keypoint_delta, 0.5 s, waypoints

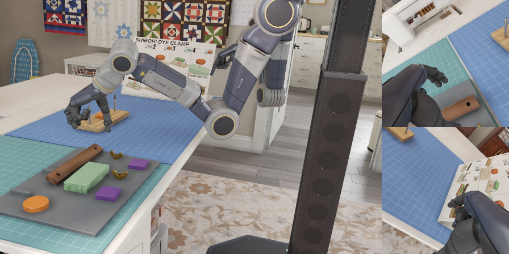R 163 271 1504, 0 100 0, -96 0 28, 72, tips 15 -12 123, 15 105 124, 6 43 75, -9 40 66, -21 39 60. L -248 325 913, 3 99 16, 97 1 -25, 77, tips 15 -1 125, 23 -93 126, 6 -93 125, -10 -40 66, -22 -39 59. Base. Camera 435, 2 32 95, 100 -6 0

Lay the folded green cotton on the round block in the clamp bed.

R500500500504500498495500501t500500500i500500501m500501500r500500500l500500500 L520531355507497510496498506t500501500i500500500m500500500r500500499l500500500 B500500500
